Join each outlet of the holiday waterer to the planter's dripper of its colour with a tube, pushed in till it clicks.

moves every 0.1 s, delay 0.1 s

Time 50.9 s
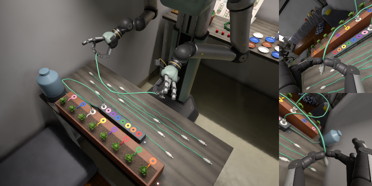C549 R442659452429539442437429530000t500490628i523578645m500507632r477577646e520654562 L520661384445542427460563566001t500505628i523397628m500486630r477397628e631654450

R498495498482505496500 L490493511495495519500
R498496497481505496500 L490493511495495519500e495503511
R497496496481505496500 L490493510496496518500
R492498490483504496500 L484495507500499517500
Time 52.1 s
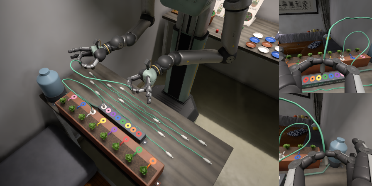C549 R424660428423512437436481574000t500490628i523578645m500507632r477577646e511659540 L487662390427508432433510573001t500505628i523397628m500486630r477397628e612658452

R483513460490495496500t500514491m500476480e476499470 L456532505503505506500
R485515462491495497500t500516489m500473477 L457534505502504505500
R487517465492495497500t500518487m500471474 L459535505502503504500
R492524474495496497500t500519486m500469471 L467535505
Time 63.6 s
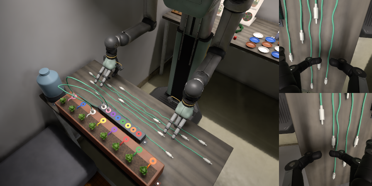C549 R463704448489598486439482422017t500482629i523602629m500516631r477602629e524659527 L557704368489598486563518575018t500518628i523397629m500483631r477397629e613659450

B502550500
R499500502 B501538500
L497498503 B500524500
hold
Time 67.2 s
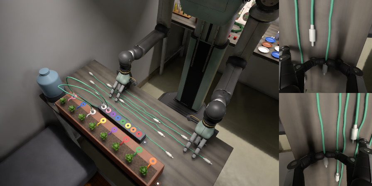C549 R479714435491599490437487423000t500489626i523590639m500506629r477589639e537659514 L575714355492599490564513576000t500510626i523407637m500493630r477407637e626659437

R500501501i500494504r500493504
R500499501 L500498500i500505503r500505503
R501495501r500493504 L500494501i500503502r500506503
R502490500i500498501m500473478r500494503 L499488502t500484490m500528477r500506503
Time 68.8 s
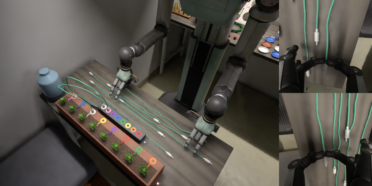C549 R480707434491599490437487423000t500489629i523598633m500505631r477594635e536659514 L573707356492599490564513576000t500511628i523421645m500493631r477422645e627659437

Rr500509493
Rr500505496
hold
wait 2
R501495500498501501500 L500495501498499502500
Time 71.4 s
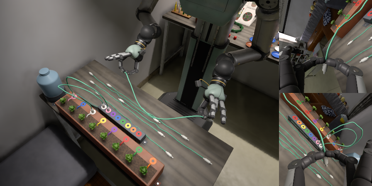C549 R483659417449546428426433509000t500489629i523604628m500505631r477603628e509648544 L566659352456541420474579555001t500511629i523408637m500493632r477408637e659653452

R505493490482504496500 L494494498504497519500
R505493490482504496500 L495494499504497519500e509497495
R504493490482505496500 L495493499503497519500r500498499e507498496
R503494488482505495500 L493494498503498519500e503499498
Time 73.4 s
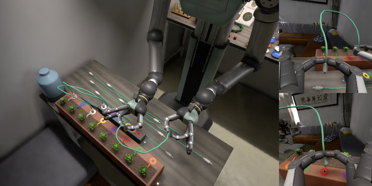C549 R488675346454505411411500546000t500489629i523604628m500505631r477603628e525653483 L532673339430518431430500571001t500511629i523406636m500493632r477407637e643658436

R501510500 L499509502
hold
hold
L500499501
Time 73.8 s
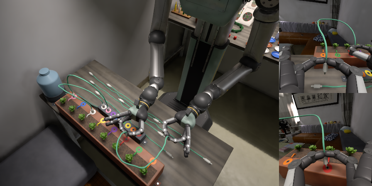C549 R488679345454505411411500546000t500489629i523604628m500505631r477603628e526653482 L531677339430518431430500571001t500511629i523406636m500493632r477407637e643658436

hold
R500499501
hold
hold
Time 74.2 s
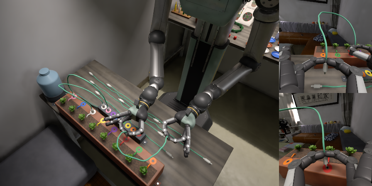C549 R488679345454505411411500546000t500489629i523604628m500505631r477603628e526653482 L531677339430518431430500571001t500511629i523406636m500493632r477407637e643658436

L500498502
hold
hold
hold
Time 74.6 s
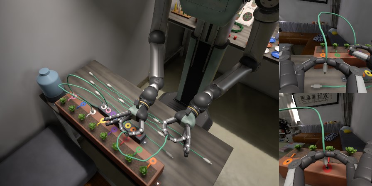C549 R488679345454505411411500546000t500489629i523604628m500505631r477603628e526653482 L531677339430518431430500571001t500511629i523406636m500493632r477407637e643658436

hold
hold
hold
R498502500e496498496
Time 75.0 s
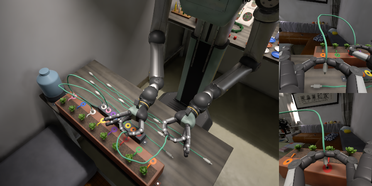C549 R488679345454505411411500546000t500489629i523604628m500505631r477603628e526653482 L531677340430518431430500571001t500511629i523406636m500493632r477407637e643658436

R496505499501501499500e497497493
R497506499e500497493
R499506500e501498494
R500505499
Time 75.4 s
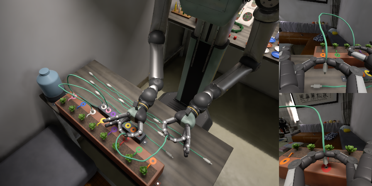C549 R487682344454507412411500547000t500489629i523604628m500505631r477603628e525652480 L531677339430518431430500571001t500511629i523406636m500493632r477407637e643658436

R499504498
R499503499
R499503501
R501503505
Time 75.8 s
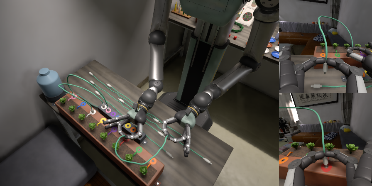C549 R487683343454506412411500546000t500489629i523604628m500505631r477603628e526651478 L531677340430518431430500571001t500511629i523406636m500493632r477407637e643658436

R501503507
R501503506
R500503504
hold
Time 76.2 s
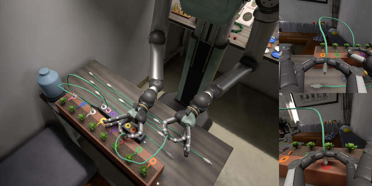C549 R487683344454506412411500546000t500489629i523604628m500506631r477603628e526652479 L531677340430518431430500571001t500511629i523406636m500493632r477407637e643658436

hold
hold
hold
hold
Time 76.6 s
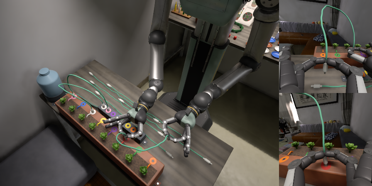C549 R487683344454506412411500546000t500489629i523604628m500506631r477603628e526652479 L531677340430518431430500571001t500511629i523406636m500493632r477407637e643658436

R500509506505501498500
R501514508509501496500
R501518508509501495500
R500522509508500496500 L500500501
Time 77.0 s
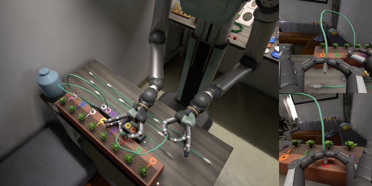C549 R487685345453514413412501547000t500488629i523604628m500506631r477603628e526652480 L532677340430518431430500571001t500511629i523406636m500493632r477407637e643658436

R500522508507500498500
hold
Rt500509495
R500518507
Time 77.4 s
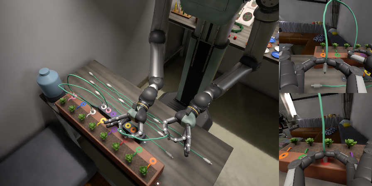C549 R487686345454517413412501547000t500488629i523604628m500506631r477603628e526652480 L532677340430518431430500571001t500511629i523406636m500493632r477407637e642658436

R500512506
R500506505
R500505504
hold
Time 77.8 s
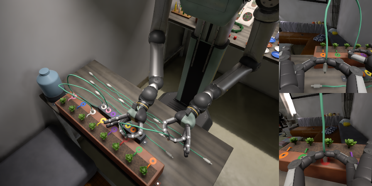C549 R487686345454519413412500547000t500488629i523604628m500506631r477603628e526653481 L531677339430518431430500571001t500511629i523406636m500493632r477407637e642658436

hold
hold
hold
hold
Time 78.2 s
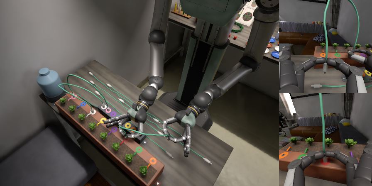C549 R487686345454519413412500547000t500488629i523604628m500506631r477603628e526653481 L532677340430518431430500571001t500511629i523406636m500493632r477407637e643658436

hold
hold
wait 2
R500504504t500502500i500499501m500501498r500499501
R500503504t500498500m500508499
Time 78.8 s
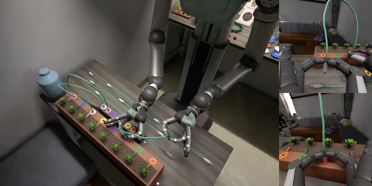C549 R487686345454519413412500547000t500488629i523603628m500506631r477603628e526653481 L532677340430518431430500571001t500511629i523406636m500493632r477407637e643658436

R501502503t500494500m500513499
Rt500492499m500513499
R502501503t500492499m500506500
R503500504t500493500
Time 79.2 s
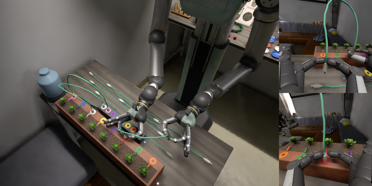C549 R487686346453520414412499547016t500484629i523603629m500517630r477602629e526653482 L531677340430518431430500571001t500511629i523406636m500493632r477407637e643658436

R504495506t500497500m500499501
R506492510t500501501e498503510
R508489514e498505515
R508486515502500500500m500499500e499505516
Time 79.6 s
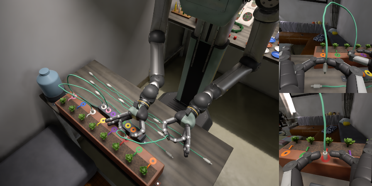C549 R489684349454520414412499547020t500480629i523603629m500517631r477602629e526654487 L531677339430518431430500571001t500511629i523406636m500493632r477407637e643658436

R509487515507499501500e498504515
R507490517511498503500t500501500 L500499501
R506494517515497504500 L499499501
R506497518518497504500 L498499502
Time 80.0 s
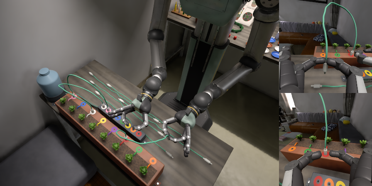C549 R493680356455529416411491545018t500481629i523603629m500517631r477602629e524656493 L531677340430518431430500571001t500511629i523406636m500493632r477407637e643658436

R506497517518497504500 L495499504501500501500
R506498517518497504500 L493499505
R506497517519497504500e490497497 L490499507501501501500
R506498517519497504500e488496493 L488500508
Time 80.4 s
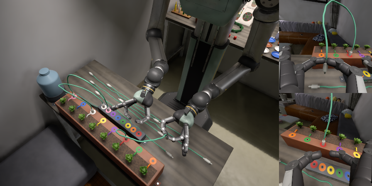C549 R495679363456549425410474535017t500482629i523603629m500517631r477602629e521656495 L529677341430518431430499571001t500511629i523406636m500493632r477407637e640658436

R505498517519497504500e487495490 L485500510500500501500
R504498518519497503500 L482501511499500502500
R498499523518496503500 L480502513
R491499529518494503500 L480503514498501501500
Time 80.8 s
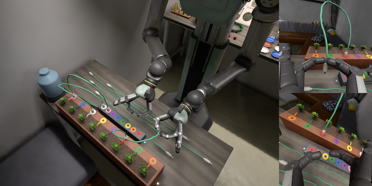C549 R497679371456566438411461522017t500482629i523603629m500516631r477602629e514653492 L522678345429516432431497572001t500511629i523406636m500493632r477407637e635659438

R483500536517492502500 L479504515497502502500e488501500
R478501541517490500500 L479504515497502502500e487500499
R475501543517490500500 L480505515497502502500e487500500
R475501543516490501500 L481507514497502502500
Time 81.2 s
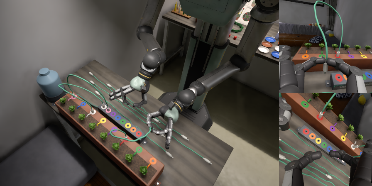C549 R489680387462579452410456499017t500482629i523603629m500516631r477602629e509654501 L512680351427512433432499574001t500511629i523406636m500493632r477407637e629659439

R475503543516489500500 L483508512497503502500
R475505543515488500500 L485508510497503503500
R476510543514487499500 L488509509497503503500
R476515544513486499500 L490509508498503502500
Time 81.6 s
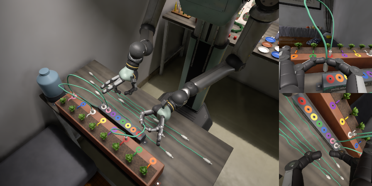C549 R478682406469588465413458473017t500482629i523603629m500516631r477602629e519657509 L505683356424506435435500576001t500511629i523406636m500493632r477407637e624659438

R476518545512485498500 L493509506499502501500
R475519546511485498500 L495508504499502501500
R476520546511485498500 L497507502
R477521545512484498500 L499506500
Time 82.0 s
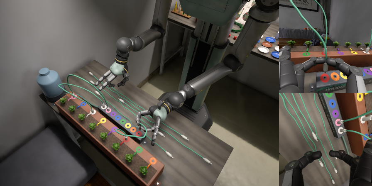C549 R468690425479594474421468448017t500482629i523603629m500516631r477602629e533659509 L502687358422503438438500578001t500511629i523406636m500493632r477407637e622659437

R480524539511484498500 L500504501
R485525530509485498500 L500503501
R492521518507489499500 L501502501
R497515508504493499500 L501501500
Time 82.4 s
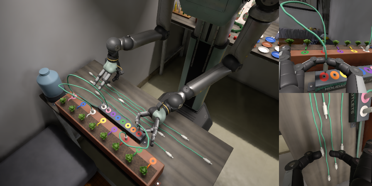C549 R460701440488598484434480427017t500482629i523603629m500516631r477602629e535659507 L501689358422503438438500578001t500511629i523406636m500493632r477407637e621659437

R499507503502497500500
R501501501
hold
hold
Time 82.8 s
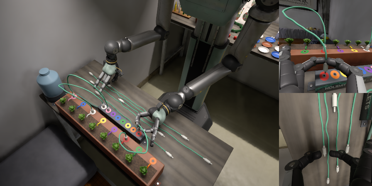C549 R460704442488598486437482424017t500482629i523603629m500516631r477602629e535659507 L501690358422503438438500578001t500511629i523406636m500493632r477407637e621659437

hold
hold
R501499500
L502499500
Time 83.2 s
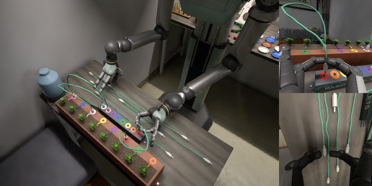C549 R460704442488598486437482424017t500482629i523603629m500516631r477602629e535659507 L501690358422503438438500578001t500511629i523406636m500493632r477407637e621659437

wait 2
R501499500
hold
L501502500
L501506499
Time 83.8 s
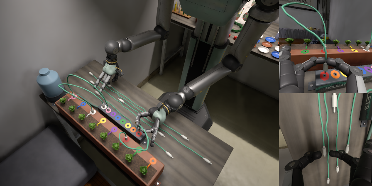C549 R460704441488598486437482424017t500482629i523603629m500516631r477602629e535659507 L502690358422503438438500578001t500511629i523406636m500493632r477407637e621659437

L500508499500500499500
L500507499
L499505499
L498505499
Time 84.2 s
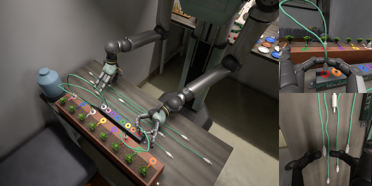C549 R460704441488598486437482424017t500482629i523603629m500516631r477602629e535659507 L501693357422504438438501578001t500511629i523406636m500493632r477407637e620659436

L498504499
L499504500
L501504501
L503504502
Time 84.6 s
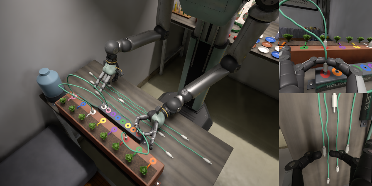C549 R460704441488598486437482424017t500482629i523603629m500516631r477602629e535659507 L500695357422504438438501578001t500511629i523406636m500493632r477407637e618659435

Li500499499r500495496
L503503502
Li500498499
Li500498499r500495496
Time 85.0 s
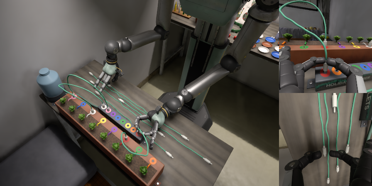C549 R460704441488598486437482424017t500482629i523603629m500516631r477602629e535659507 L501695357422504438438501578001t500511629i523406636m500493632r477406636e618659435

Li500499499
Li500497498
hold
hold
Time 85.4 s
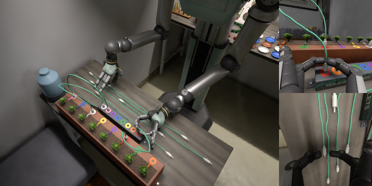C549 R460704441488598486437482424017t500482629i523603629m500516631r477602629e535659507 L501695357422504438438501578001t500511629i523405636m500493632r477403634e618659435

L503507502502501497500
L504511503504501495500
L505513503504500494500
L506516502504500493500
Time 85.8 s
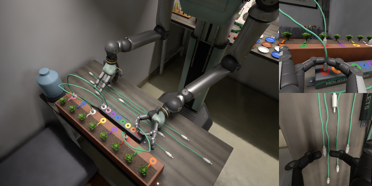C549 R460704442488598486437482424017t500482629i523603629m500516631r477602629e535659507 L501696358421508439439501579001t500511629i523403634m500493632r477403634e619659436

L506520502504500494500
L507522502503500495500
L506520502
L506520502502500497500
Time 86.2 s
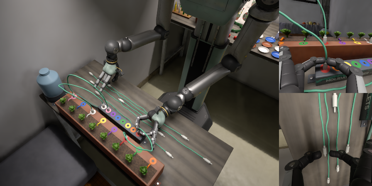C549 R460704442488598486437482424017t500482629i523603629m500516631r477602629e535659507 L501697358422513439439501579001t500511629i523403634m500493632r477403634e619659435

hold
L506519502
L505513502
L504506501
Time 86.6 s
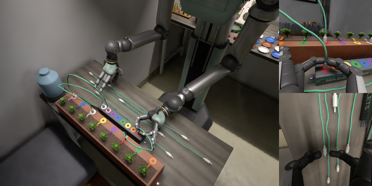C549 R460704442488598486437482424017t500482629i523603629m500516631r477602629e535659507 L501697358422513439439500579001t500511629i523403634m500493632r477403634e619659436

L503505501
hold
hold
hold
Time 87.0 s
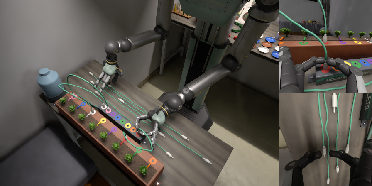C549 R460704441488598486437482424017t500482629i523603629m500516631r477602629e535659507 L501697358422515439439501579001t500511629i523403634m500493632r477403634e620659436

L502504502i500497498r500498498
L502503502t500499499i500496497m500503497r500497497
L501502502t500503500m500496498r500496497
L501501502t500506500i500496496m500492498
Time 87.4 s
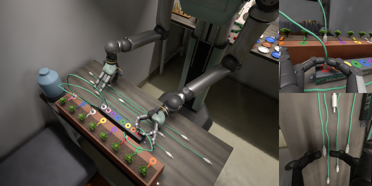C549 R460704441488598486437482424017t500482629i523603629m500516631r477602629e535659507 L501697358422516439438501579002t500512629i523400632m500492632r477403634e620659436

L502500503t500507501m500491499
L503499504t500507501i500496497r500496496
L506495505t500504500m500497500r500496496e508500500
L509492508t500501500
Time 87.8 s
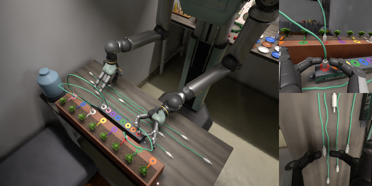C549 R460704441488598486437482424017t500482629i523603629m500516631r477602629e535659507 L502697359422516439439501579017t500518629i523399630m500483631r477401633e622659437

L512487510500500499500i500499499
L514483510499500497500
L514483507498501492500
L514484505498502487500
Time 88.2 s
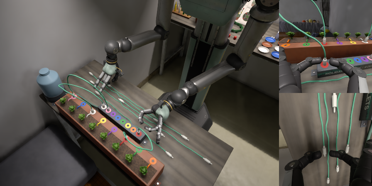C549 R460704442488598486437482424017t500482629i523603629m500516631r477602629e535659507 L507691363423520439439506579017t500518629i523397629m500484630r477401633e629659440

L515485502497502484500
L516486502496502482500
L516485501496503481500
L515486502497503481500
